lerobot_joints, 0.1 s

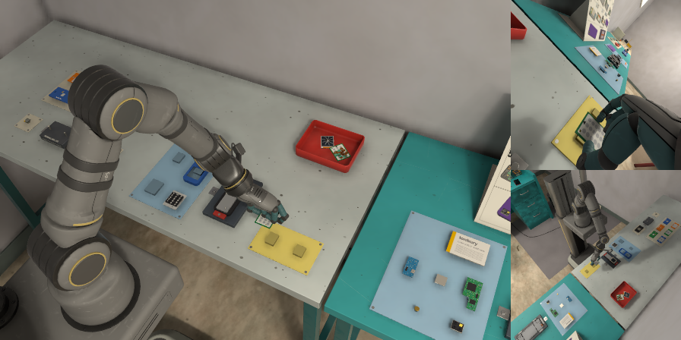R joints 15 29 3 125 109 -41 -40, 394 -173 58, 2 -1 -100, 0 -100 1, 21, tips 13 16 91, 14 62 91, 5 36 58. Torso joints 574. Base. Camera -122 -498 962, 53 36 -77, 49 -87 -7
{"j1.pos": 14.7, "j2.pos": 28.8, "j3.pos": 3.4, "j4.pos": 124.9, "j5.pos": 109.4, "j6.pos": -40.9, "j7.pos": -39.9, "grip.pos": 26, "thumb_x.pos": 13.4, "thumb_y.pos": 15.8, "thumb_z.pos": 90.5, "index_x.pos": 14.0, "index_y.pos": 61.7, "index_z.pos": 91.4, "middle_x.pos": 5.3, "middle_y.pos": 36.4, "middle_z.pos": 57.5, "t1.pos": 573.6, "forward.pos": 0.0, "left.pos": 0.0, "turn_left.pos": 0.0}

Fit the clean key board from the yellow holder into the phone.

{"j1.pos": 9.1, "j2.pos": 28.8, "j3.pos": 8.9, "j4.pos": 123.6, "j5.pos": 116.8, "j6.pos": -48.2, "j7.pos": -38.1, "grip.pos": 7, "thumb_x.pos": 13.3, "thumb_y.pos": 18.3, "thumb_z.pos": 89.5, "index_x.pos": 14.7, "index_y.pos": 56.9, "index_z.pos": 90.1, "middle_x.pos": 5.3, "middle_y.pos": 36.4, "middle_z.pos": 57.8, "t1.pos": 573.6, "forward.pos": 0.1, "left.pos": 0.0, "turn_left.pos": 0.0}
